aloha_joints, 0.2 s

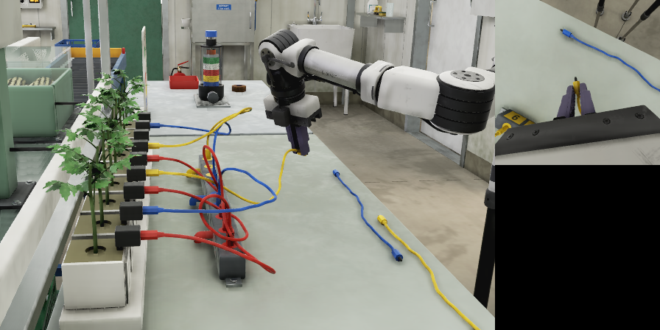R joints -35 83 82 100 75 99 86, 668 -164 96, -31 -15 -94, -44 90 0, 11. Torso joints 666. Base. Camera 1233 958 432, -35 -89 -29, -93 36 2
[-0.605, 1.457, 1.427, 1.750, 1.301, 1.722, 1.505, 0.10, 0.666, 0.000, 0.000, 0.000]

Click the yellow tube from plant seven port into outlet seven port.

[-0.511, 1.618, 1.424, 1.780, 1.490, 1.704, 1.508, 0.00, 0.666, 0.000, 0.000, 0.000]
